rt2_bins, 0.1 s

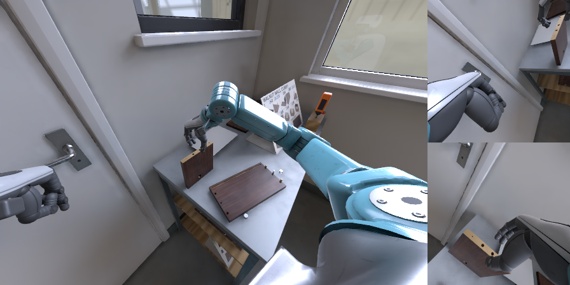R 526 -226 964, 0 0 -100, 98 20 0, 42, tips 15 18 124, 21 75 125, 4 75 125. L 469 127 1009, 0 0 -100, -97 26 0, 0, tips 21 -44 80, 18 -48 125, 6 -43 74. Base. Head -35 39. Camera 168 -49 1301, 63 -45 -63, -58 -82 0

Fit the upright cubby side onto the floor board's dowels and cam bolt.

0 128 128 125 128 128 128 143 128 128 128 128 128 128 128 128 128 128 128 128 128 128 128 255 128 128 128 128 128 128 128 128 128 128 128 128 128 128
